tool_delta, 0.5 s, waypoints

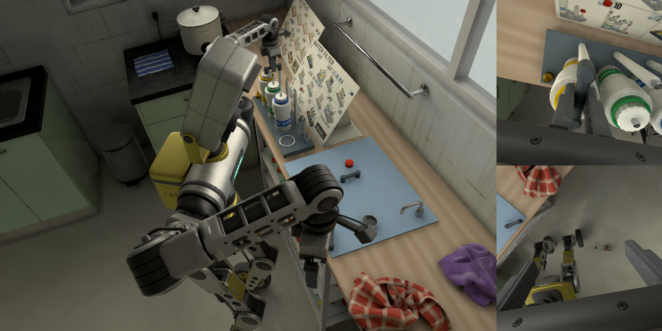R 55 679 368, 0 100 0, -26 0 -96, 110. L -5 940 1428, 1 100 0, 30 0 -95, 13. Base. Camera 1158, -9 74 67, 99 12 0

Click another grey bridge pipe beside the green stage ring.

R500500501 L500500497501499500521 B500500500
